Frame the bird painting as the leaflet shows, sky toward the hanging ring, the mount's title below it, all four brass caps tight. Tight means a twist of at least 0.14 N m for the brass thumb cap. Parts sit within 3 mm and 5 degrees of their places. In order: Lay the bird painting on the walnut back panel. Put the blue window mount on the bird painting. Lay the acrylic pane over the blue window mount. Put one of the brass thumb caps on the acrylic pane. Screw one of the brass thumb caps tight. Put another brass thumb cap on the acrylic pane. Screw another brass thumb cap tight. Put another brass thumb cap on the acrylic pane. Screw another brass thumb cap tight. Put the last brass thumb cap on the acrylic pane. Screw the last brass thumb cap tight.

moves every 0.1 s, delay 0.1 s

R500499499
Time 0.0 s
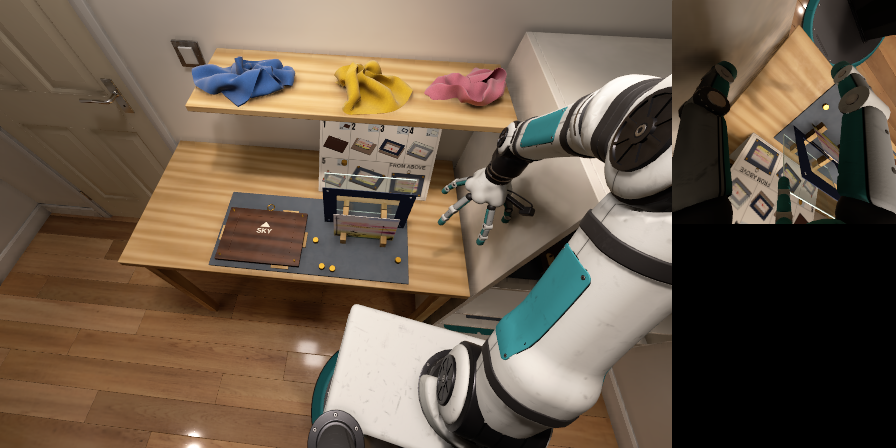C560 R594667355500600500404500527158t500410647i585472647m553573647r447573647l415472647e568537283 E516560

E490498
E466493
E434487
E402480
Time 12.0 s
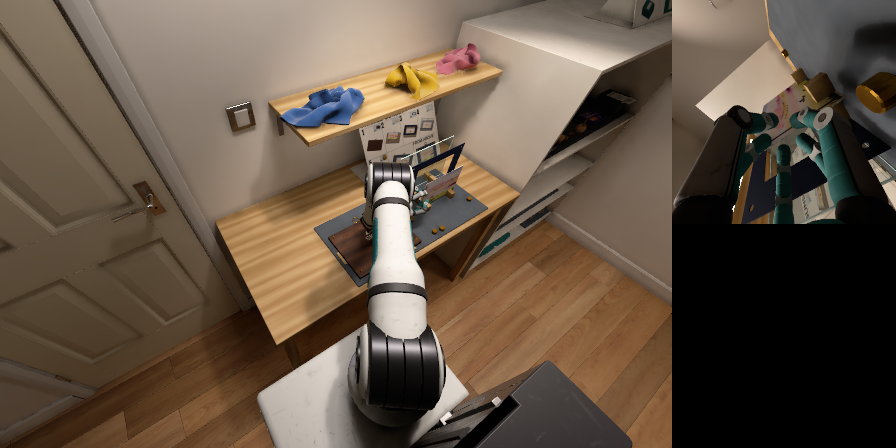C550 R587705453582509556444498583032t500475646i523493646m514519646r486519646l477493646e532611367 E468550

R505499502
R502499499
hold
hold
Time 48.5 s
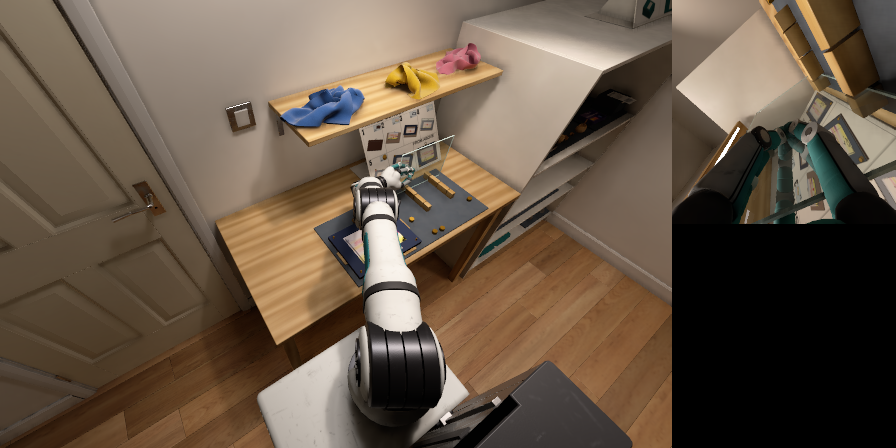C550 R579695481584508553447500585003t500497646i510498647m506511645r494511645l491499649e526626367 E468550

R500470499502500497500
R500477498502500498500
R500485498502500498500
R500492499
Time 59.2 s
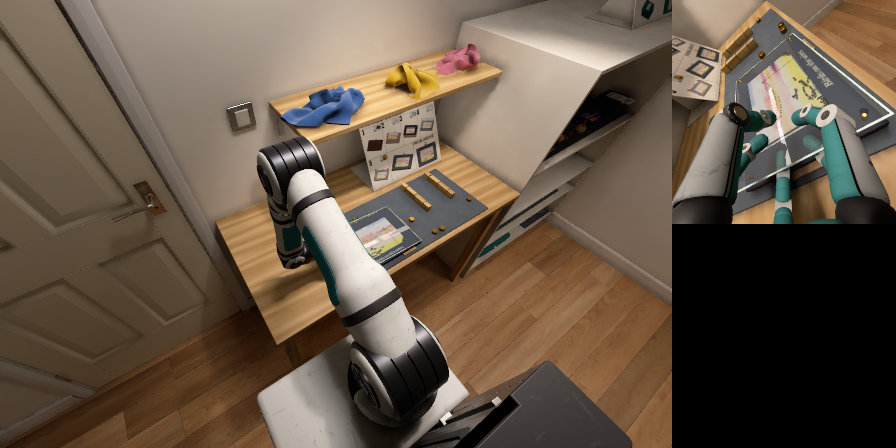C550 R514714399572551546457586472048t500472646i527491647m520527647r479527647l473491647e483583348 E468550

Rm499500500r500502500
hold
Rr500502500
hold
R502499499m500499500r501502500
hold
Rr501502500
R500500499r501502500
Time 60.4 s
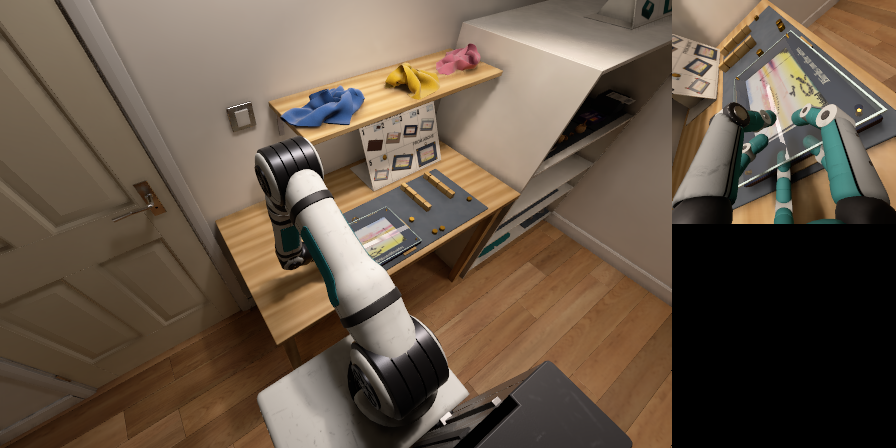C550 R513714398572551546457586472048t500472646i527491647m519527647r480528646l473491647e482583347 E468550

R493501494r500503501
R493502494500500501500r500504501
R493503495
R495502496r499502501
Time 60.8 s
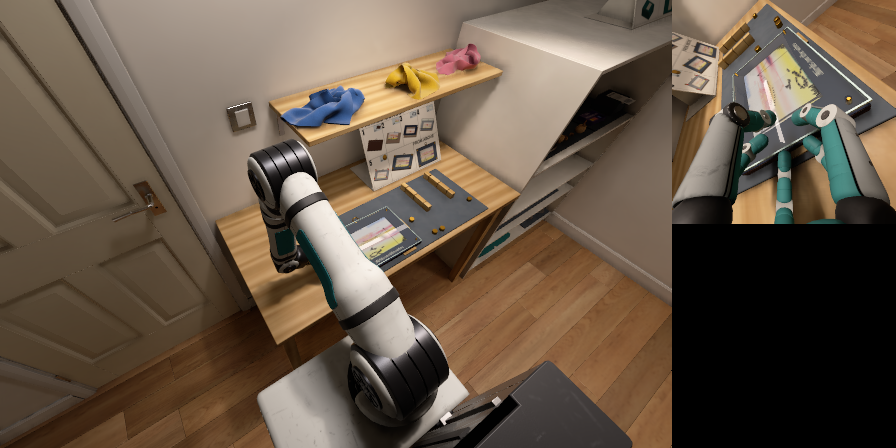C550 R509715395572552546456586472049t500472646i527491647m520527647r480530647l473491647e479584345 E468550

R496501497r500498500
R498500498r501496500
Rm499499500
Rm499498500r501497500
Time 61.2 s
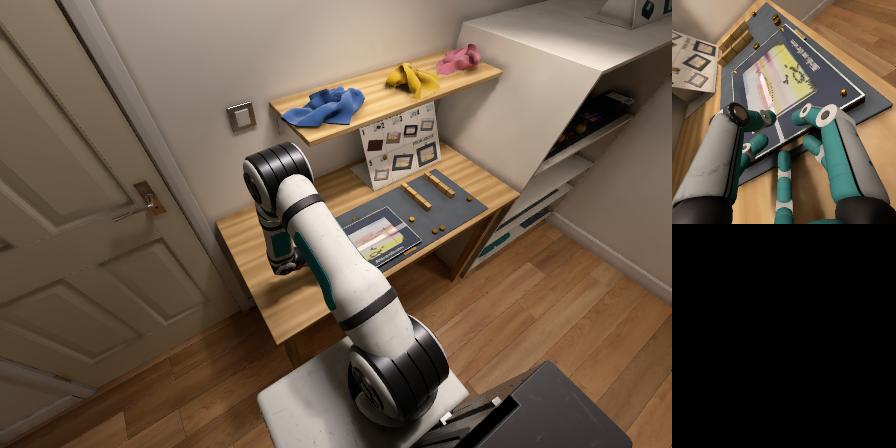C550 R508716394572552546456586472047t500472646i527491647m519526647r481527647l473491647e478585345 E468550

Rm498498500r501497500
Rm498497500r502497500
R500497499500501502500t500503500i497501500l504502500
R498493498498503505500t500504500i495502500m497496500r503496500l506502500
R493490497496505511500t500504501m497496500r503496500
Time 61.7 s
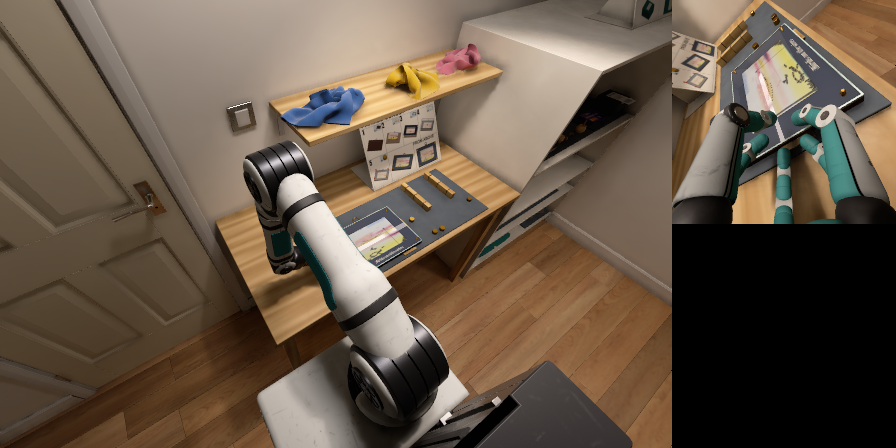C550 R507714394571555544453584472040t500474646i525492647m517523647r483524647l476492647e479582344 E468550

R486488496494508519500t500504500i496501500m497496500r503495500
R480489494492511525500t500501500i498500499m499498499r501498499l503501499
R474493494490513528500t500505498i493502497m496494497r504494497l507502497
R472496494490514528500t500501500i499500500m499498500r502498500l500500499
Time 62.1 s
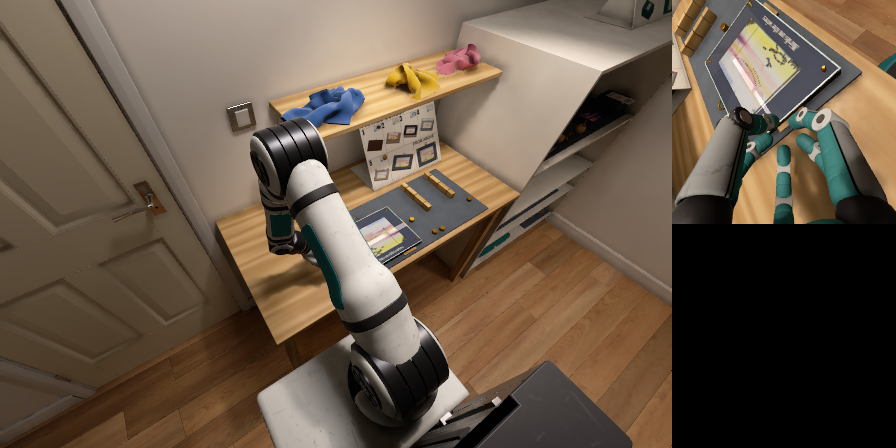C550 R498711391553580527424559474030t500478646i520493646m514518646r486519646l481494646e487568340 E468550

R472497495490513528500i501500501l498499501
R474498495491512527500l497499501
R478499496492510524500
R480499496493509521500
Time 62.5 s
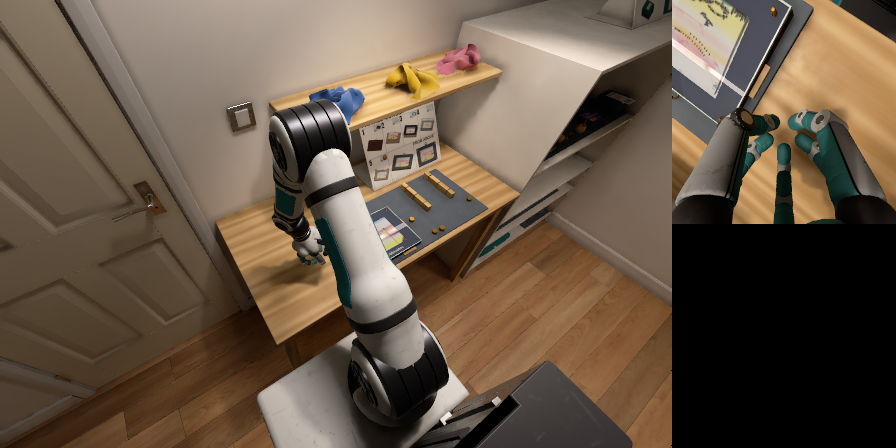C550 R486711389525596510405527483028t500478647i521493646m513518647r487518647l480493646e493562338 E468550

R483499497494508518500
R487499497495506514500
R492499498497504509500
hold
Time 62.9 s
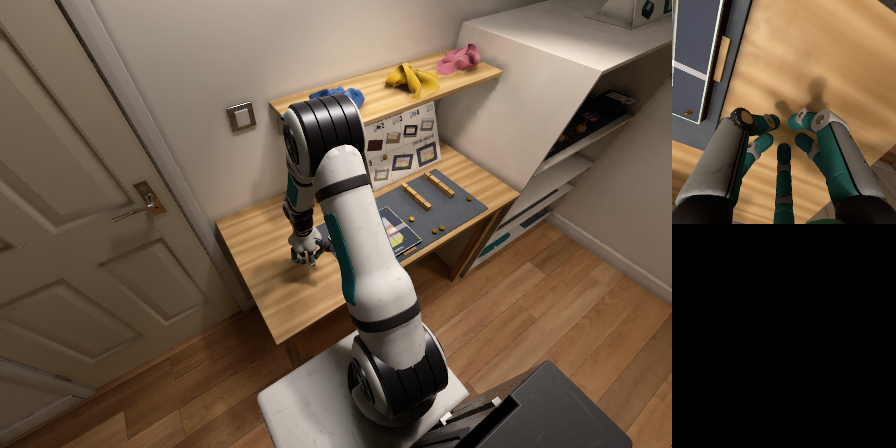C550 R478711387502600501400502493028t500478647i521493647m513518647r487518647l479493646e499561339 E468550

hold
hold
B500498500
B499492500
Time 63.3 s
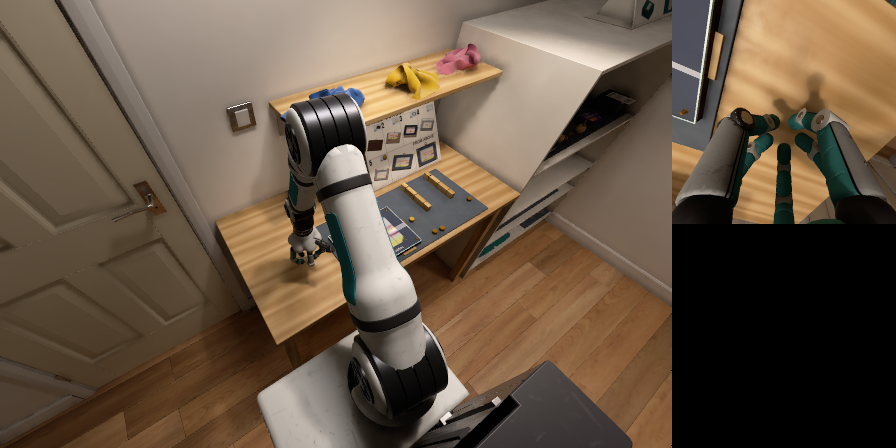C550 R478711387501600500400501493028t500478647i521493647m513518647r487518647l479493646e499561340 E468550

B499483501
B498474501
B497466501
B497459501
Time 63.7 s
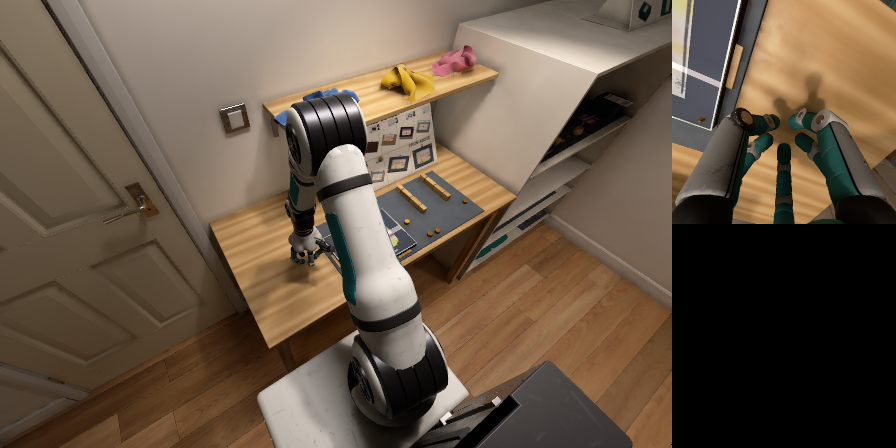C550 R479711387501600500400501493028t500478647i521493647m513518647r487518647l479493646e500561340 E468550

R501499500500500501500 B497452502
B496446502
B495442502
B495438502
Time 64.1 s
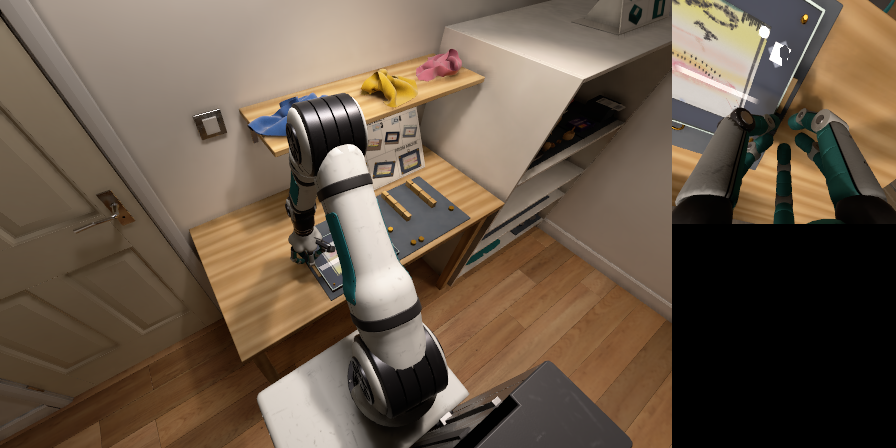C550 R478711387500600500400500493028t500478647i521493647m513518647r487518647l479493646e500561340 E468550

B495434502
B495432503
B495432503
B495433502
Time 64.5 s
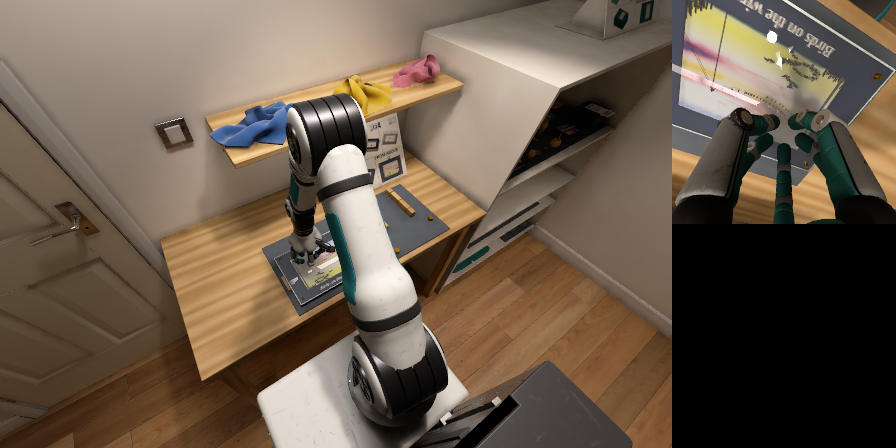C550 R478711387500600500400500493028t500478647i521493647m513518647r487518647l479493646e496561338 E468550

B495434502
B495437502
B496441502
B496446502
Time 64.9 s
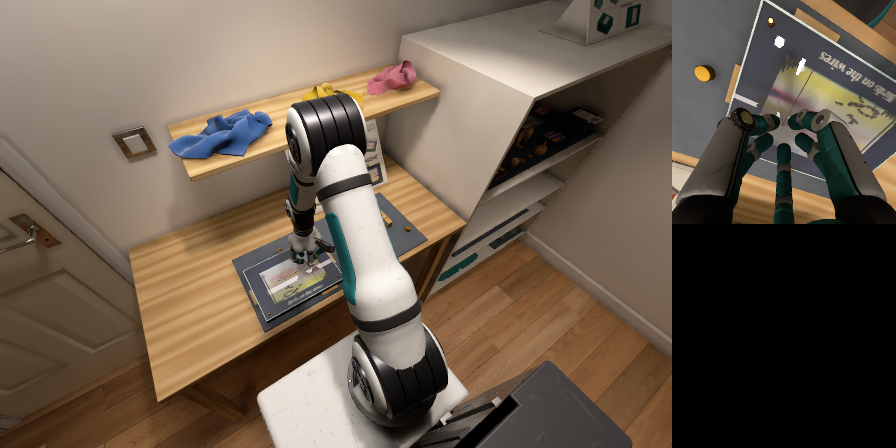C550 R478711387500600500400500493028t500478647i521493647m513518647r487518647l479493646e499561339 E468550

B496452502
B497459501
R500499498 B498466501
B498474501
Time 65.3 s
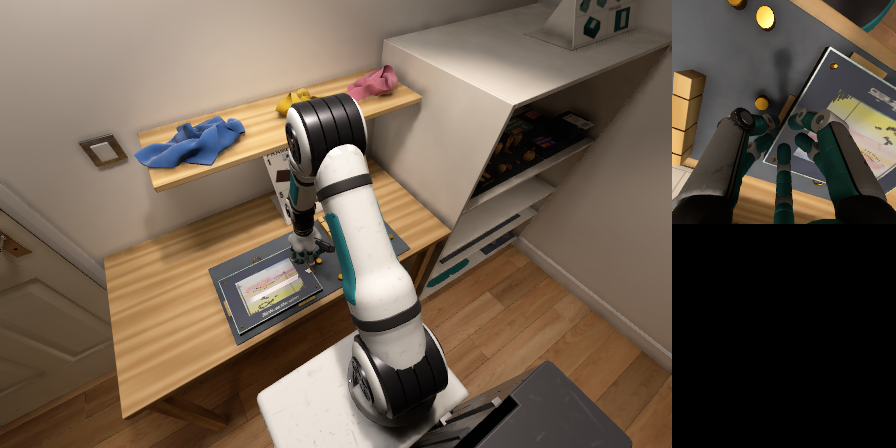C550 R477711387500600500400500493028t500478647i521493647m513518647r487518647l479493646e497561338 E468550

B498483501
B499491500
hold
hold
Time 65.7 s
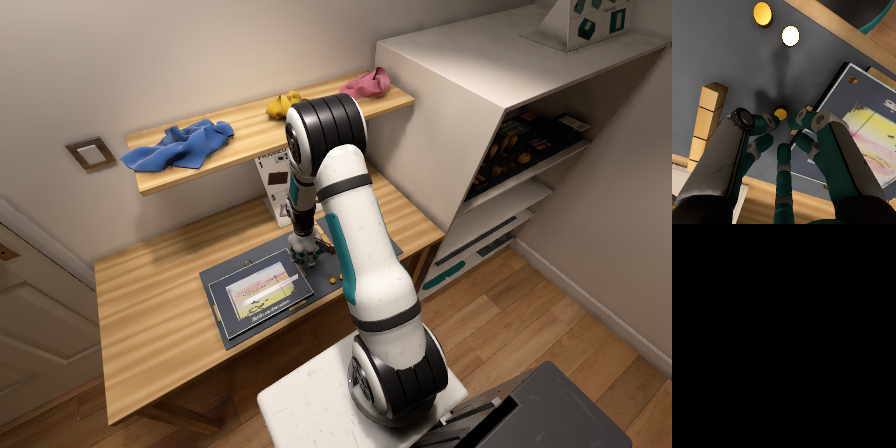C550 R478711387500600500400500493028t500478647i521493647m513518647r487518647l479493646e499561339 E468550

hold
hold
hold
R505507500
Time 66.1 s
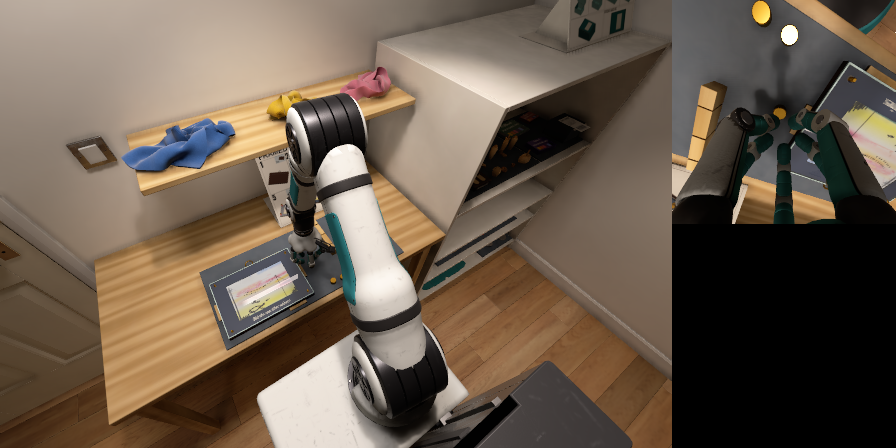C550 R478711387500600500400500493028t500478647i521493647m513518647r487518647l479493646e499561339 E468550

R509515501
R508521501
R504522501
R502517499
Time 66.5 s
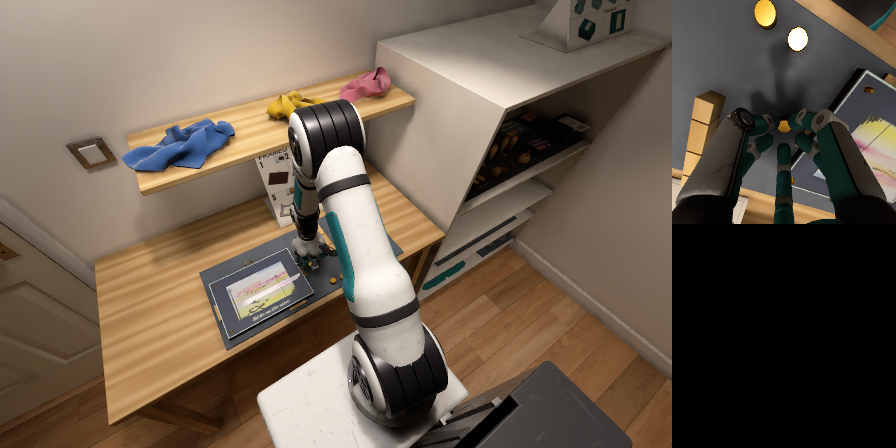C550 R480720388500600500400500493028t500478647i521493647m513518647r487518647l479493646e499567344 E468550

R501510499
hold
hold
R500499500
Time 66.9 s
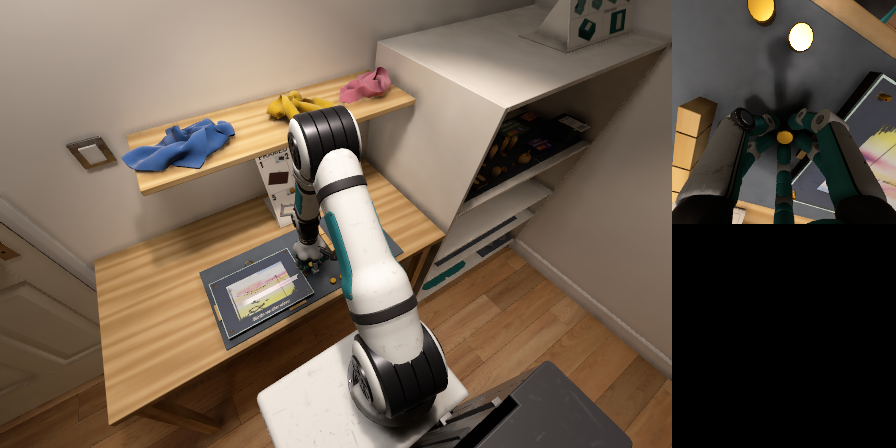C550 R481723388500600500400500493028t500478647i521493647m513518647r487518647l479493646e498569346 E468550

hold
Rt500502500i498500500m499499500r501498500l501501500
Rt500505500i495501500m497496500r503496500l504502500
Rt500505500i495502500r503496500
Rt500505500i495502500m497496500r503495500l504501500
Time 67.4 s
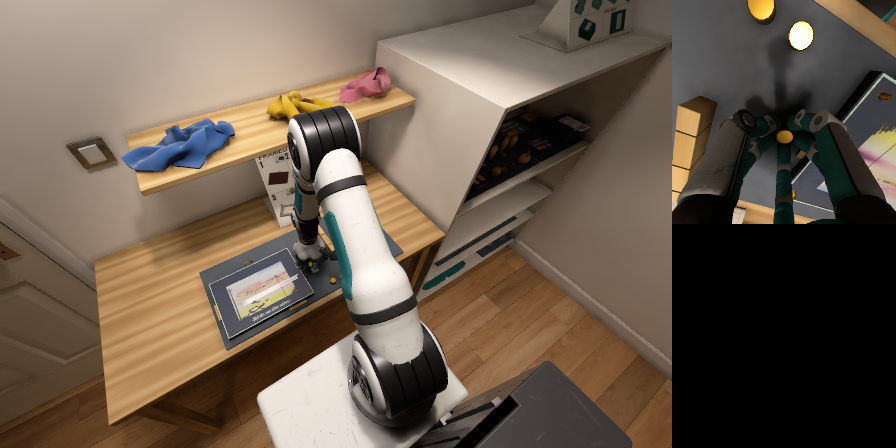C550 R480723388500600500400500493021t500482647i518494647m511515647r489515647l482494646e498569346 E468550

Rt500505500i495502500m497496500r503495500l505501500
Rt500500499i499500499m499500499r501499499
Rt500502499i497501499m498498499r502498499l501500500
Rt500505497i493503496m496494496r505494496l505502497
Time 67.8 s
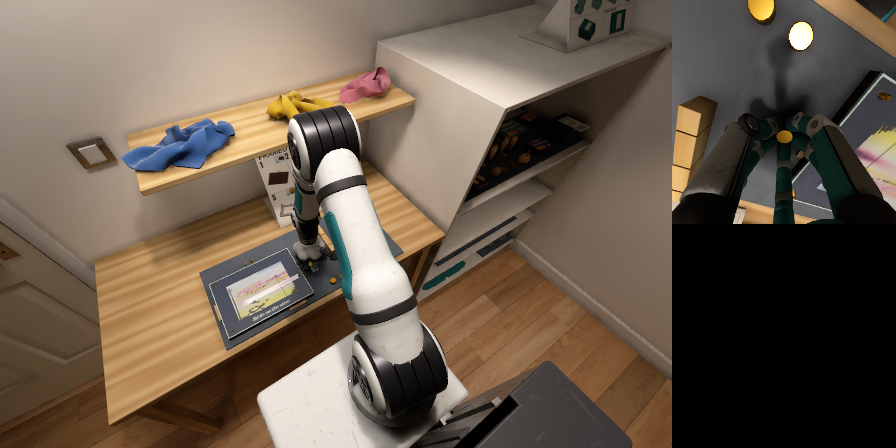C550 R480723388500600500400500493019t500483647i517494647m510515647r490514647l484495647e498569346 E468550

Rt500509496i488504494m493490494r507490494l509503494
Rt500510495i486505492m492488493r509488492l512504493
hold
R501495499
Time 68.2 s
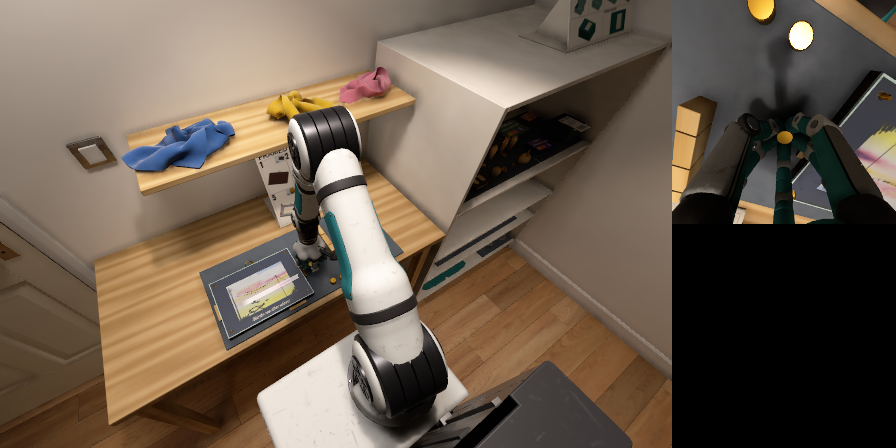C550 R480723388500600500400500493016t500485646i515495647m509514647r491513647l486495646e498569346 E468550

R501490499l510504494
R497483498500497500500m493488493
R491479497500492500500
R480480494500483500500
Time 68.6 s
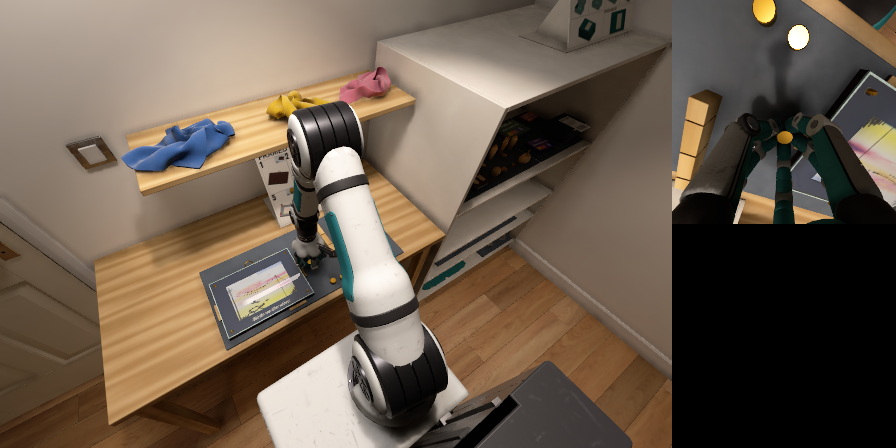C550 R479717387500600500401500490015t500485646i515495647m509514647r491512647l486495646e499566343 E468550

R469484490500475500500
R459488488500468500500
R454492486500463500500
R452495485499461500500
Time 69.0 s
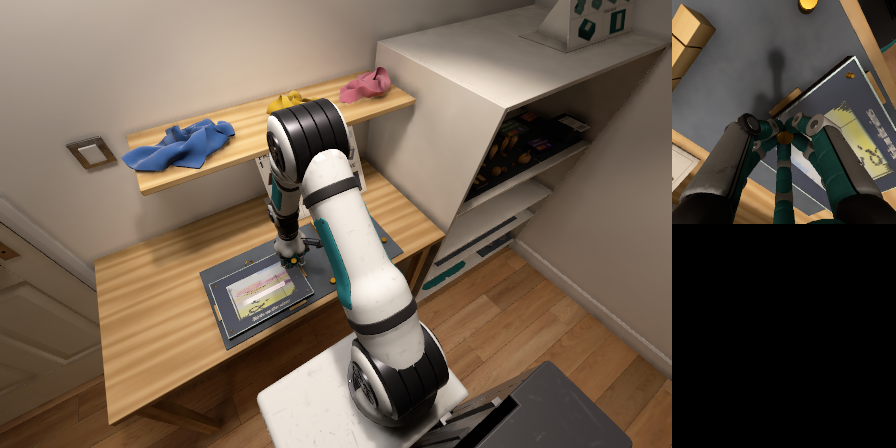C550 R461711382500600501417501444015t500485646i515495647m509514647r491512647l486495646e490562336 E468550

R451497485499460501500
R450497486500460501500
R450497485500460501500
R450497485500460501500m494487493l509504495
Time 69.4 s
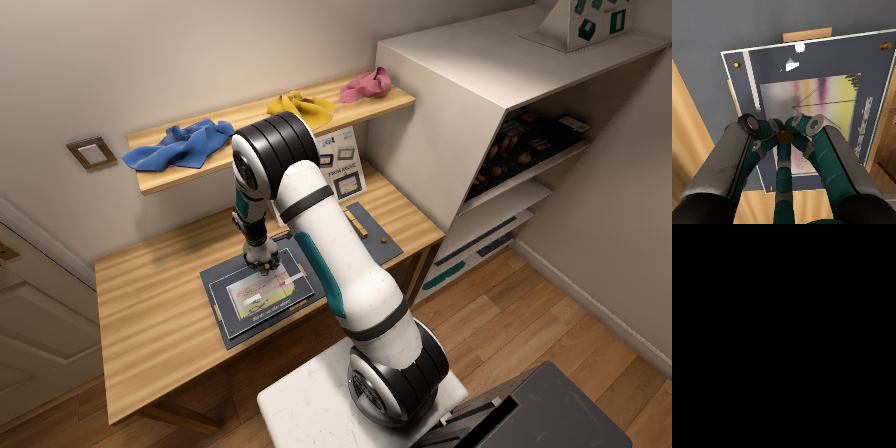C550 R439710376500600500466500406015t500485646i515495647m509514647r491512647l486495646e480565331 E468550

R451497486500460500500
R451497486500460500500
R452497485499460501500
R454497486499462501500
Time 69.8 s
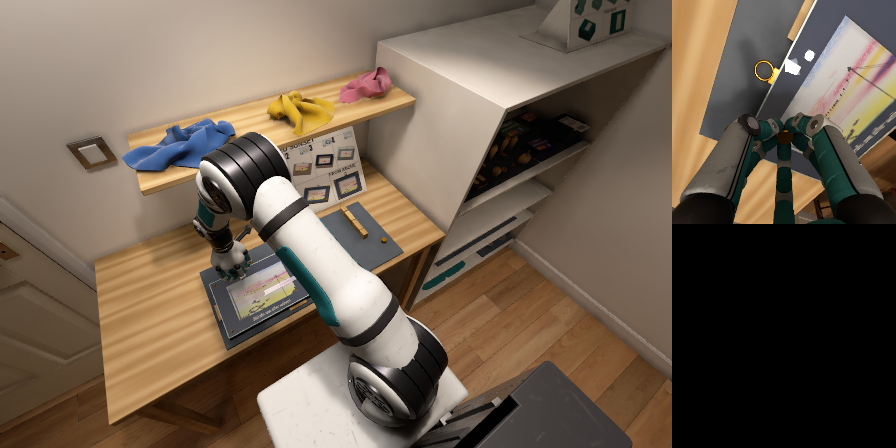C550 R416709369501600500527500404015t500485646i515495647m510513647r491512647l486496646e469571326 E468550

R459497488500466501500
R470498491500475501500
R482498494500484501500
R493498497500493501500
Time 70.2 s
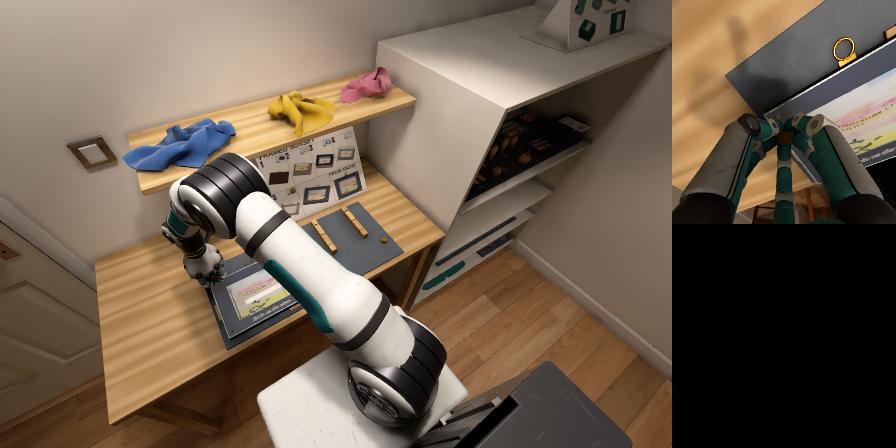C550 R403709365501600500561499420015t500485646i515495647m510513647r491512647l486496646e464575324 E468550

R499498499500498501500
hold
Ri487506492m494487492r507489493
R501501500
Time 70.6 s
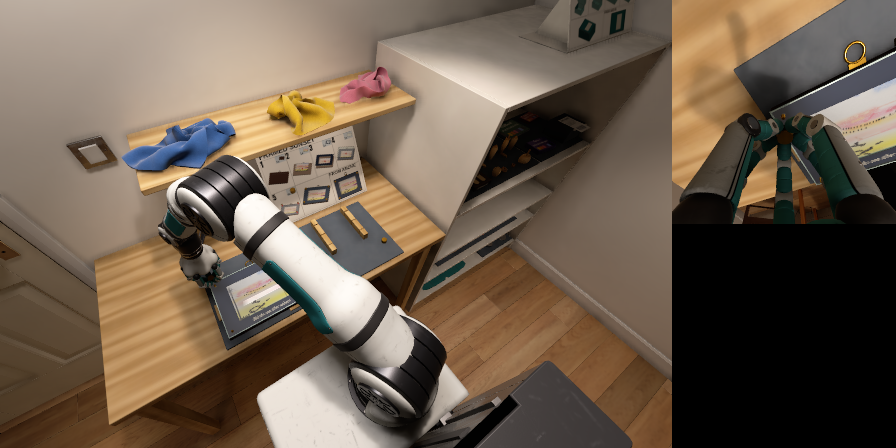C550 R402709365500600500564500423015t500485646i515495647m510513647r491512647l486496646e463576323 E468550

R500510500
R500518500
R500519500
R500514500
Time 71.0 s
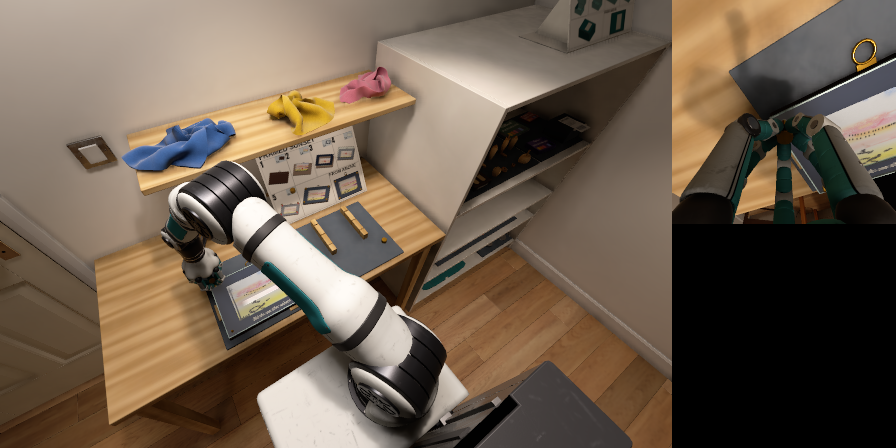C550 R401715365500600500564500423015t500485646i515495647m510513647r491512647l486495646e461581324 E468550

R501508499
R501503499501502500500
R501503500500510500500
R501501500500520500500
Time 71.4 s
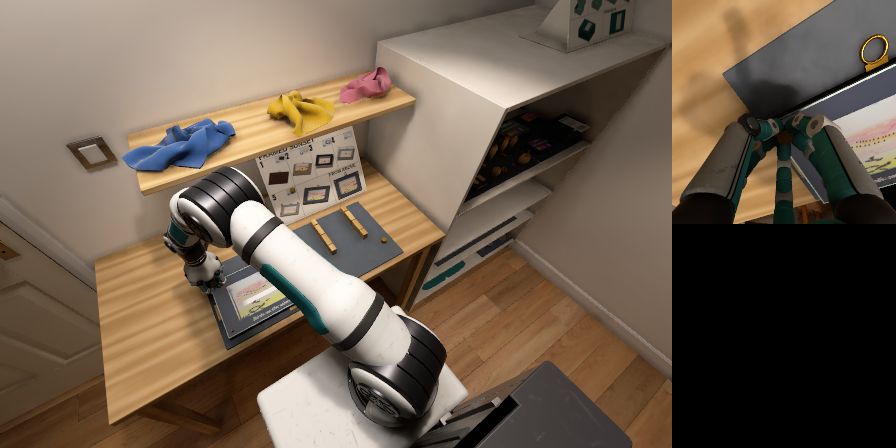C550 R401718365500600500559500419015t500485646i515495647m510513646r492512647l486496646e460583325 E468550

R501501500500534500500
R501501500500546500500
R501501500500550500500
R502501500500551500500
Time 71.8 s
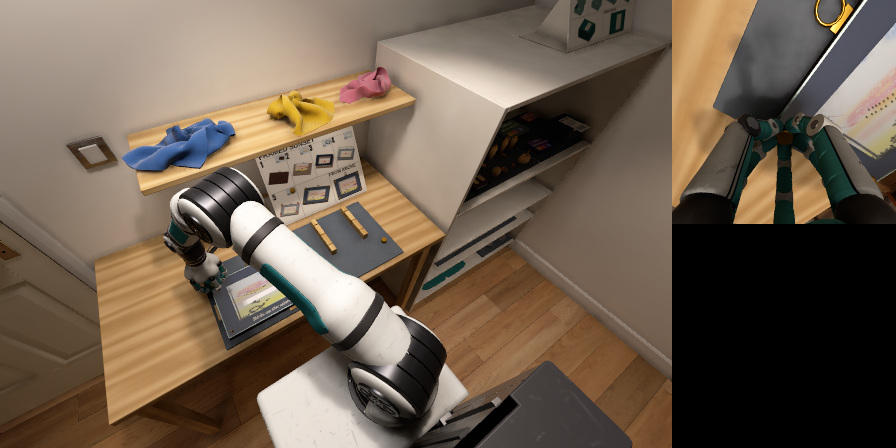C550 R401718365501600500500500400015t500485646i515495647m510513646r492512646l486496646e460583325 E468550

R502501500500552500500
R502501500501552500500
R502501500501551500500t501509496r505489494l509502496
R502501500500551501500
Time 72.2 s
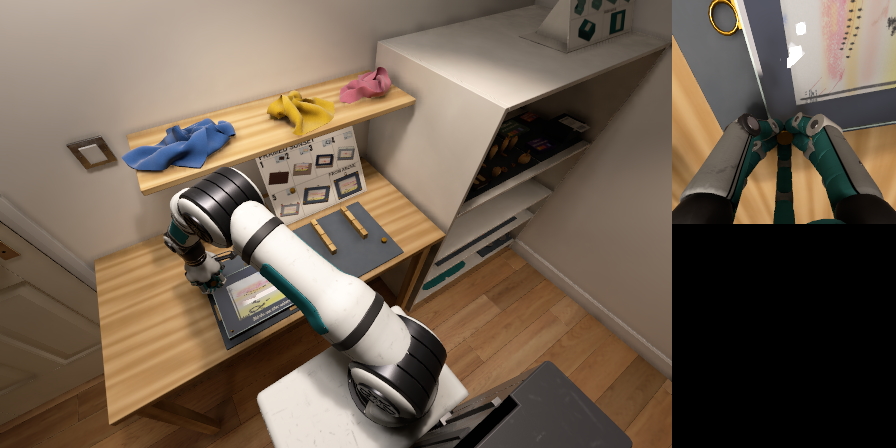C550 R401718365500600500430501429015t500485647i515495647m510513646r492512646l486495646e460583325 E468550

R502501500500552501500
R502501500500552500500
R502501500500551500500
R502501499500551500500t501510495i486506492m493488493r506490494l509504495
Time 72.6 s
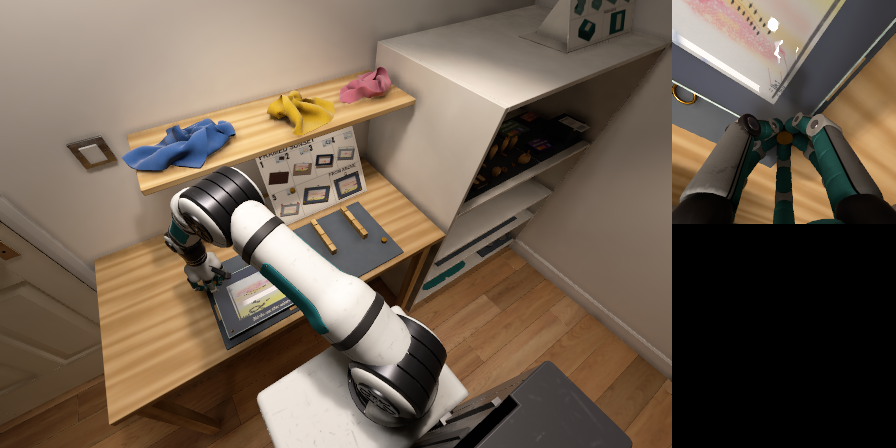C550 R401718366500600500400500499015t500485647i515495647m510513646r491512646l486495646e460582325 E468550

R502501499500551500500
R502501499500552500500
R501501499500552501500
R501501499500551501500
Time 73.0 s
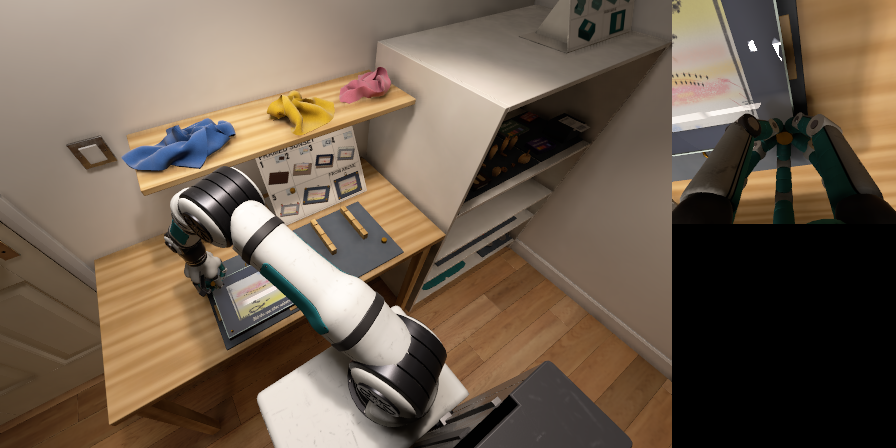C550 R401718365500600500428500570015t500485647i515495647m510513646r491512647l486495646e460582325 E468550

R501501499500551500500
R501501499500552500500
R501501499500552501500
R501501499500551501500
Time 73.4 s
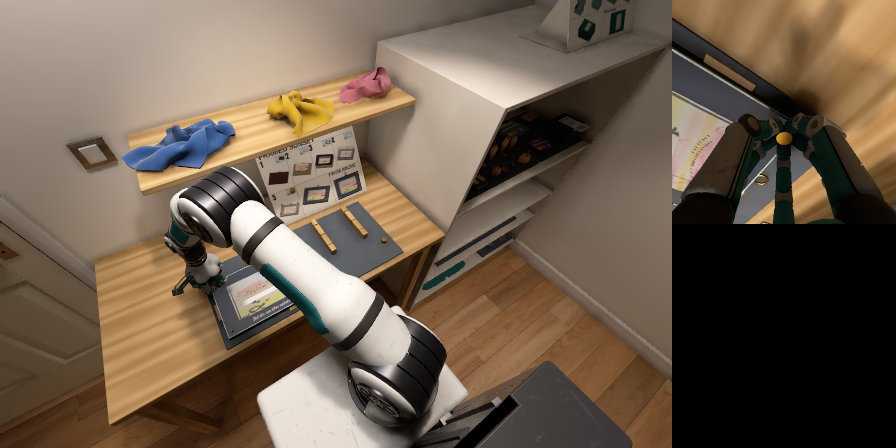C550 R401718365500600500498500600015t500485647i515495647m510513646r491512647l486495646e460582325 E468550

R501501499500551500500
R501501499500551500500
R501501500500551500500
R501501500500552501500
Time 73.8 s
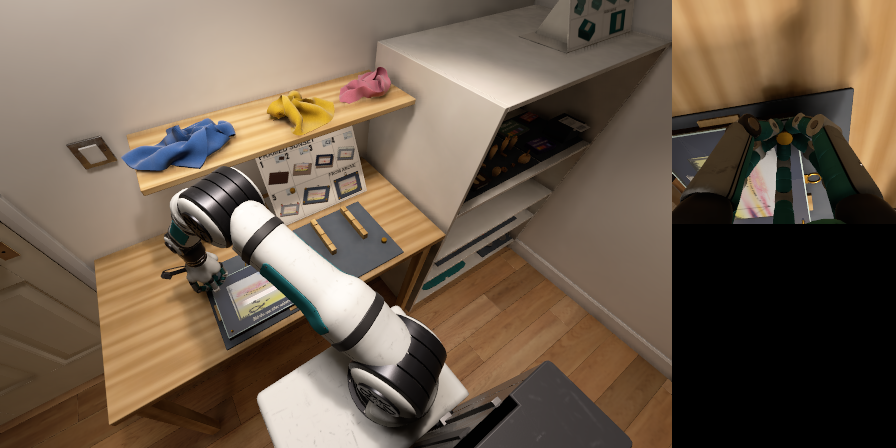C550 R401718365500600500569500573015t500485647i515495647m510513646r491512647l486495646e460582325 E468550

R500501500500552501500
R500501500500551500500
R500501500500551500500t501510495i487504493r507490494l509505495
R501501500500552501500
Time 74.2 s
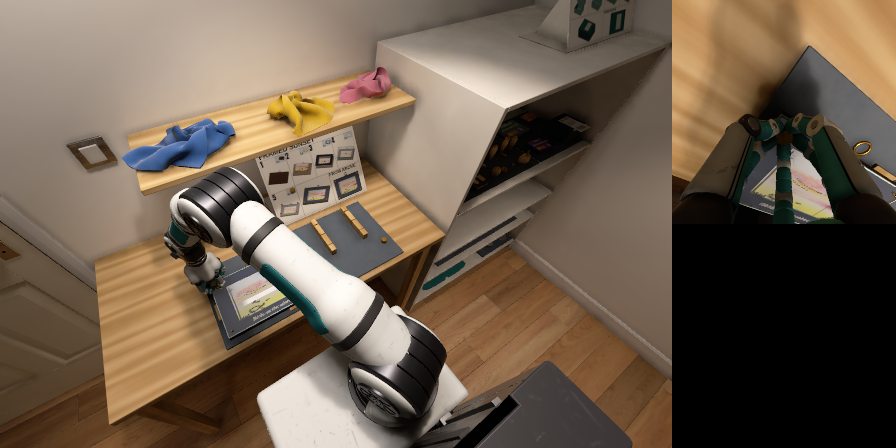C550 R401718365500600500600500503015t500485647i515496647m510513646r491512647l486496646e460583325 E468550

R501501500500542501500
R501501500500521500500
hold
R501501500500501500500
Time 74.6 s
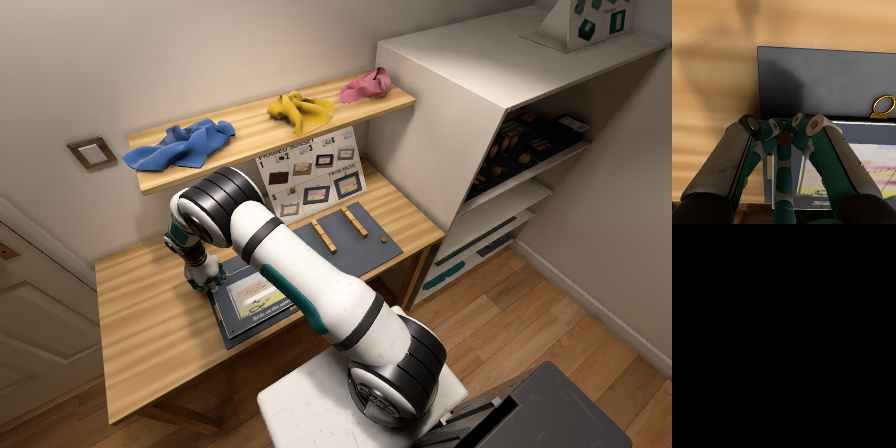C550 R401718365500600500594500465015t500485647i515495647m510513646r491513647l486496646e460583325 E468550

hold
Rt501505497i493503496m497493497r504494497l505502497
R501501500500499500500t500501500i499500500m500499500r500499500l501500500
R502501500500495500500t500499500i501500500m500501500r499500500l499500500
R502501500500489500500r499500500l499500500
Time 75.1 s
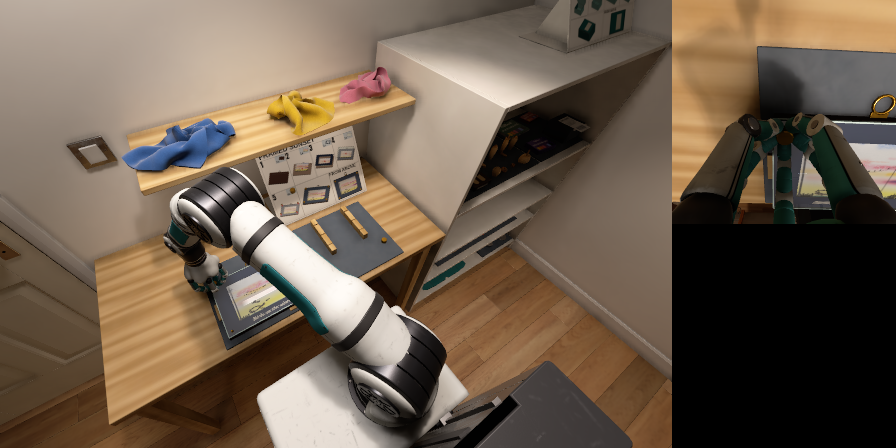C550 R401718365500600500595500468018t500484647i516495647m511515647r490514648l485496647e460583325 E468550

R502501500500478500500t500499499i501499499m500500499r500501499
R502500500500462500500t500499500m501500500l499500500
R502499500500451501500t500495500i504498500m503503500r498505500l496499500
R502499500500449501500t500493500i506498500m504505500r497507500l493498500
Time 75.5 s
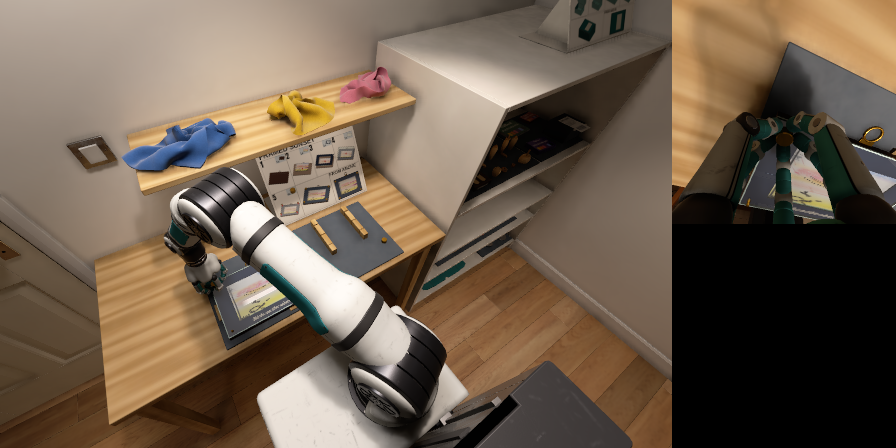C550 R401718365500600500598500520021t500482647i518494646m511516647r489515647l483495647e460583325 E468550

R501498500500449500500t500494500i505499500r497507500l494498500
R501498500500448500500t500497500i502499500m502502500r498503500l497499500
R501498500500448500500r499500500
R501498500500449500500m499499500
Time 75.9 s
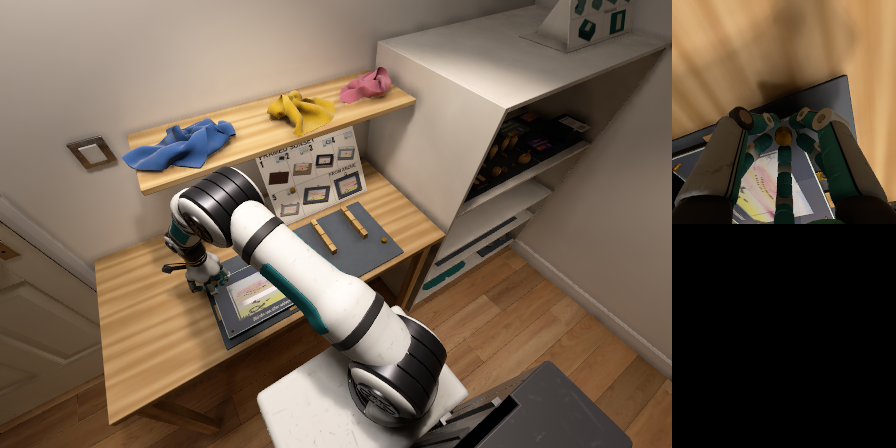C550 R401718365500600500554500584032t500477647i522493646m514519647r486520647l478493646e460582325 E468550

R501498499500449500500
R501499499500449500500
R501499500500448500500
R502498500500448500500
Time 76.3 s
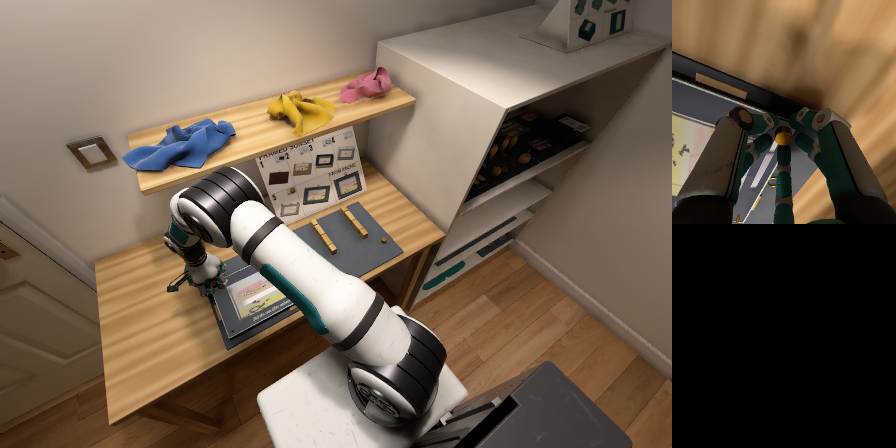C550 R401718365500600500489500599031t500477647i522493646m513519647r486519647l478493646e460582325 E468550

R502498500500449500500
R501498500500449500500
R501499500500449500500
R501499499500449500500
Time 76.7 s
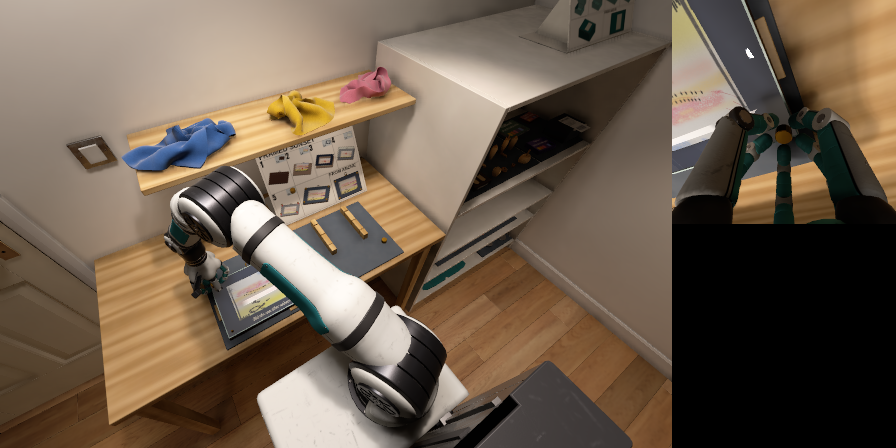C550 R401718365500600500416500554031t500477647i522493646m513519647r486519647l478493646e461582325 E468550

R501499499500448500500
R501498500500448500500
R501498500500449500500
R502498500500449500500
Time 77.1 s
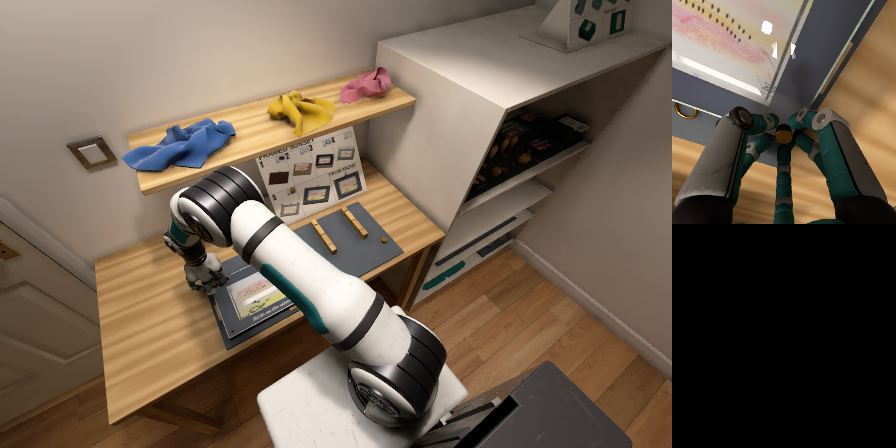C550 R401718365500600500403500478031t500477647i522493646m513519647r486519647l478493646e461582325 E468550

R502498499500448500500
R501498499500448500500
R501499499500449500500
R501499500500449500500
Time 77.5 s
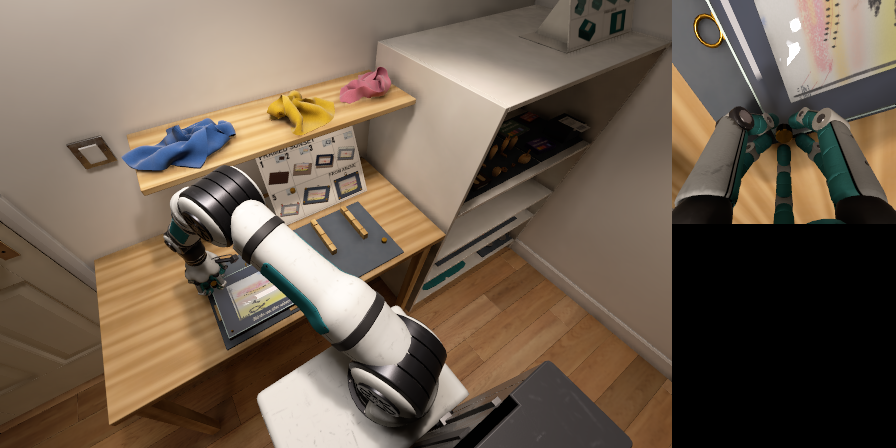C550 R401717365500600500447500415031t500477647i522493646m513519647r486519647l478493646e461582325 E468550

R501498500500449500500
R501498500500449500500
R502498500500448500500
R502499499500448500500
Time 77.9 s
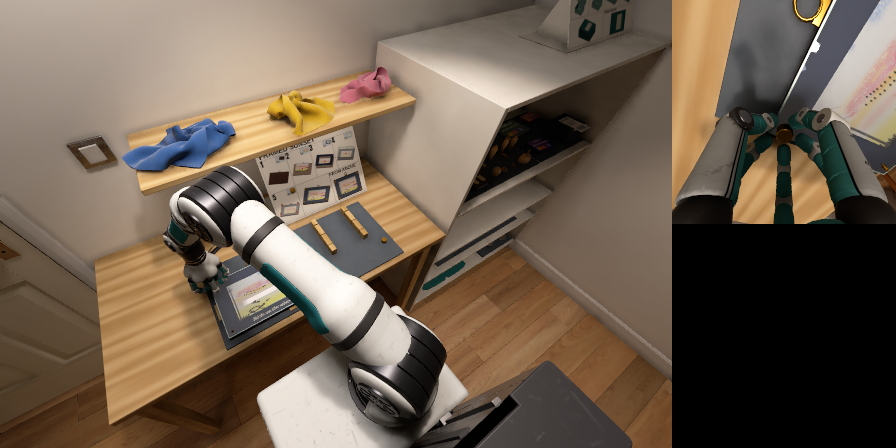C550 R401717365501600500524500403031t500477647i522493646m513519647r486519647l478493646e461582325 E468550

R501498499500450501500
R501498500500467501500
R501499500500487500500
hold
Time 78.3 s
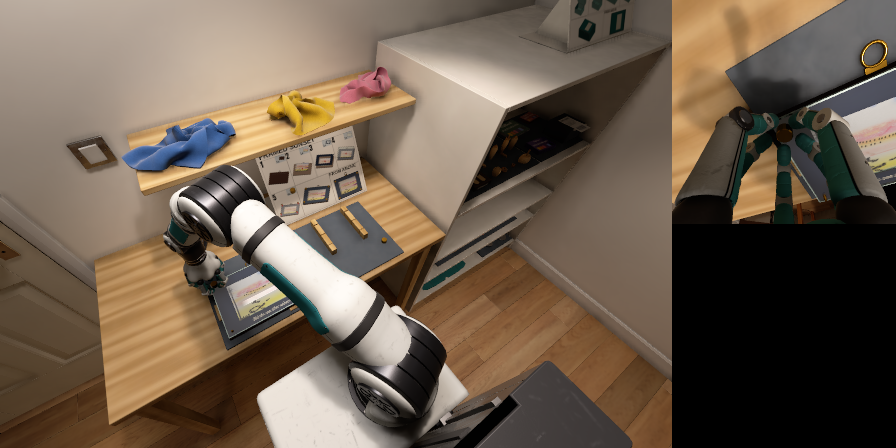C550 R401717365500600500568500426031t500477647i522493646m513519647r486519647l478493646e461582325 E468550

hold
R502498500500501500500t500501500m499499500r501499500l501500500
Rt500505500i496502500m497496500r503496500l504501500
R502498500500502500500t500505500m497496500l505501500
